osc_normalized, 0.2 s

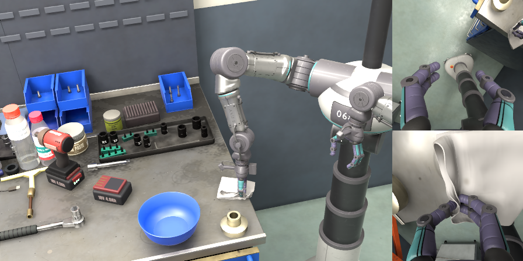R 291 -239 14, 23 10 -97, -88 -40 -25, 1, tips 0 -7 95, 8 6 96, -8 5 96. L 259 30 232, 23 -13 -97, -35 -94 5, 45, tips 0 29 96, 8 -27 97, -8 -28 97. Camera 1176 256 985, -66 -48 -58, -55 83 -7

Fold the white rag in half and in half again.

[-0.002, -0.002, 0.001, 0.016, -0.040, -0.013, 0.98, 0.000, 0.000, 0.000, 0.000, 0.000, 0.000, 0.000, 0.000, 0.000, 0.000, 0.000, 0.000, 0.000, 0.000, 0.000, -0.09, 0.000, 0.000, 0.000, 0.000, 0.000, 0.000, 0.000, 0.000, 0.000]
